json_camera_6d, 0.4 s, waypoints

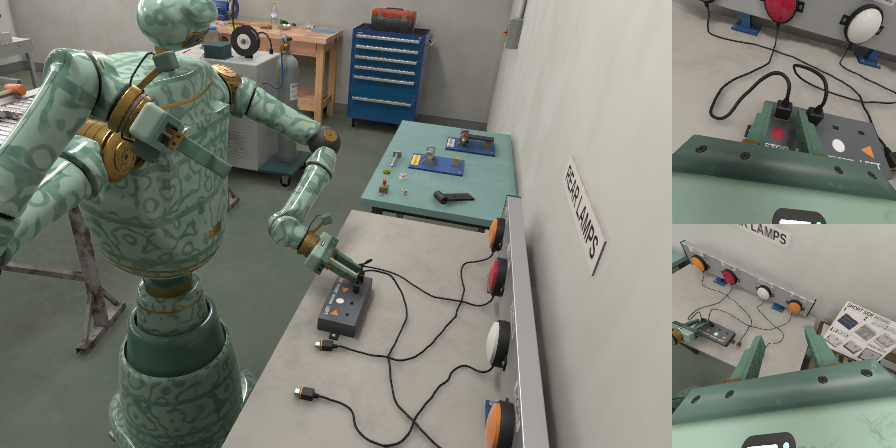R -165 -80 709, 81 52 27, 25 12 -96, 56. L 45 124 1266, 84 53 5, -25 48 -84, 33. Base. Camera 792, 6 -87 -49
{"right": {"position": [-0.165, -0.080, 0.709], "rotation": [0.529, -0.848, 0.029, 0.247, 0.121, -0.961], "gripper": 0.056}, "left": {"position": [0.045, 0.124, 1.266], "rotation": [0.474, -0.700, -0.534, -0.249, 0.476, -0.844], "gripper": 0.033}, "base": [0.000, 0.000, 0.000]}

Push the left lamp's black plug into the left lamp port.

{"right": {"position": [-0.085, -0.051, 0.744], "rotation": [0.488, -0.873, -0.003, 0.466, 0.263, -0.845], "gripper": 0.056}, "left": {"position": [0.029, 0.092, 1.278], "rotation": [0.609, -0.598, -0.522, -0.257, 0.474, -0.842], "gripper": 0.033}, "base": [0.000, 0.000, 0.000]}
